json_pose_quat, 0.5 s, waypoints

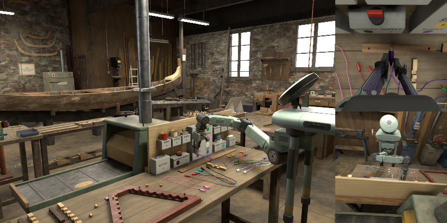R 725 206 133, 24 -1 -97, -1 -100 1, 13. Base. Camera -392 1554 698, 71 -68 -16, -70 -72 -2
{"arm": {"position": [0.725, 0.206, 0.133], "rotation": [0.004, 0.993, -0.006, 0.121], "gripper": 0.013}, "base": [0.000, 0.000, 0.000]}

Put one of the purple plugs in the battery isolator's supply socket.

{"arm": {"position": [0.761, 0.205, 0.065], "rotation": [0.003, 0.992, -0.006, 0.123], "gripper": 0.008}}
